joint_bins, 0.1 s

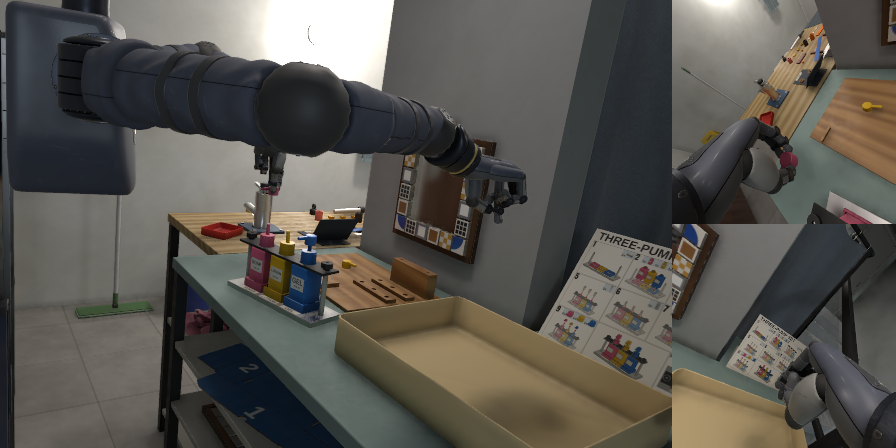R joints 90 62 -93 96 40 -41 59, 689 -332 297, 43 1 -90, 90 -1 43, 0, tips 21 44 80, 18 47 124, 6 44 75, -10 40 66, -22 39 60. L joints 106 38 -112 117 75 -104 145, 479 225 230, 0 0 -100, -35 -94 0, 17, tips 15 -32 124, 24 -64 125, 6 -64 125, -10 -43 56, -22 -41 51. Torso joints 793. Base. Camera 38 -1027 456, 43 87 -22, 90 -42 12

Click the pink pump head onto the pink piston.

128 128 128 128 128 128 128 0 128 128 128 128 128 128 128 128 128 128 128 128 128 128 128 131 119 124 127 136 130 137 7 128 128 128 128 128 128 128 128 128 128 128 128 128 128 128 128 128 128 128
